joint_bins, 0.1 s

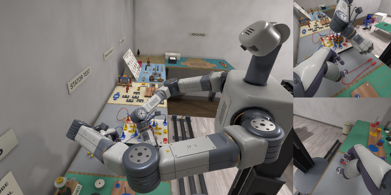R joints 68 19 -91 85 118 -70 -41, 373 37 78, -50 -12 -86, -27 96 2, 9, tips 15 30 124, 16 64 125, 7 43 74, -10 41 66, -22 39 59. L joints 80 28 -90 55 132 -88 -57, 554 135 157, -50 0 -86, 0 100 0, 9, tips 16 -30 124, 15 -64 125, 7 -43 74, -10 -41 66, -21 -39 60. Torso joints 719. Base. Camera 300 658 744, 21 -85 -48, -97 -25 3

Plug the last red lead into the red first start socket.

124 118 128 113 129 125 127 23 128 128 128 128 128 128 128 128 128 128 128 128 128 128 128 128 128 128 129 128 128 128 24 128 128 128 128 128 128 128 128 128 128 128 128 128 128 128 128 128 128 128
